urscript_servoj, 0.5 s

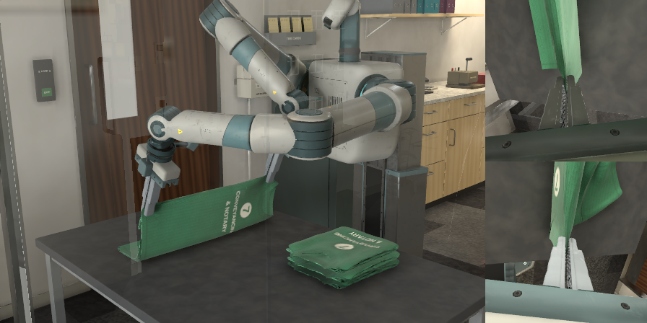R joints 126 -10 -116 134 110 -66 109, 319 -38 154, 11 -39 -91, 25 -88 41, 4. L joints 87 29 -85 78 97 -71 -116, 738 83 154, 11 -39 -91, -25 88 -41, 4. Torso joints 666. Base. Camera 1114 1440 610, -42 -88 -23, -90 44 -2
servoj([2.1928, -0.1761, -2.0319, 2.3323, 1.9117, -1.1538, 1.9052]) # right
rq_move(247) # right
servoj([1.5119, 0.5025, -1.4867, 1.3693, 1.6863, -1.2318, -2.0276]) # left
rq_move(246) # left
set_torso([0.666])
set_base([0.000, 0.000, 0.0000])

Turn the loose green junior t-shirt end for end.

servoj([2.0184, -0.2975, -2.0119, 2.2147, 1.8341, -1.2355, 2.0101]) # right
rq_move(255) # right
servoj([1.4408, 0.6103, -1.5003, 1.4365, 1.6629, -1.1789, -2.0834]) # left
rq_move(255) # left
set_base([0.000, 0.000, -0.0003])
